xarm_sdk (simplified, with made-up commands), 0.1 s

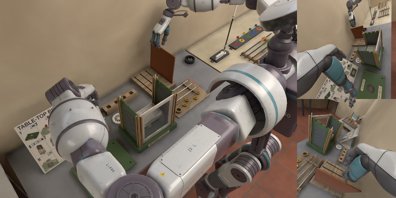R 727 -132 287, -1 1 -100, 0 100 1, 21, tips 22 37 153, 30 78 155, 6 79 154. L 458 518 427, 0 0 -100, -71 70 0, 119, tips 22 14 152, 30 -130 154, 6 -130 154. Base. Camera -192 769 1241, 50 -43 -75, -66 -75 0
right.set_servo_cartesian([726.5, -132.3, 287.4, 179.6, -0.6, -179.8])
right.set_gripper_position(150)
right.move_thumb(21.7, 37.0, 153.0)
right.move_index(30.0, 78.2, 154.5)
right.move_middle(5.7, 78.8, 154.2)
left.set_servo_cartesian([458.0, 518.3, 427.0, -179.9, -0.2, -134.8])
left.set_gripper_position(850)
left.move_thumb(21.5, 13.6, 151.9)
left.move_index(29.9, -129.6, 153.6)
left.move_middle(5.8, -130.2, 154.5)
base.move(0.0, 0.0, 0.0)

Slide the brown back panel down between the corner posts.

right.set_servo_cartesian([735.3, -146.4, 286.3, 180.1, -0.4, -179.9])
right.move_thumb(21.7, 37.1, 153.0)
right.move_index(29.9, 78.3, 154.6)
right.move_middle(5.7, 78.8, 154.1)
left.set_servo_cartesian([457.9, 518.8, 427.2, -179.9, -0.2, -134.8])
base.move(-0.1, 0.1, 0.0)
